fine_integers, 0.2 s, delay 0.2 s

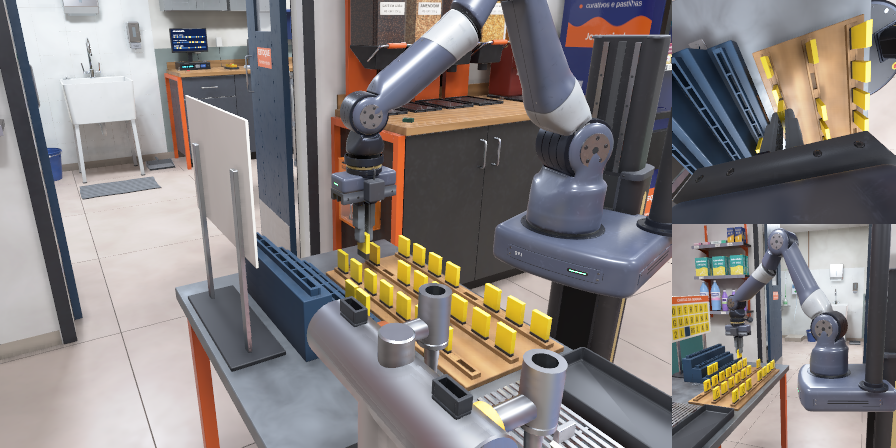R 450 -205 918, 0 0 -100, -96 26 0, 7. Base. Camera 1112 414 1281, -65 -68 -35, -72 69 -1
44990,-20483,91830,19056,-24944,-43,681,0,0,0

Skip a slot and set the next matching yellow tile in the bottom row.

52121,-20902,90441,19079,-24972,8,0,8,-12,-4
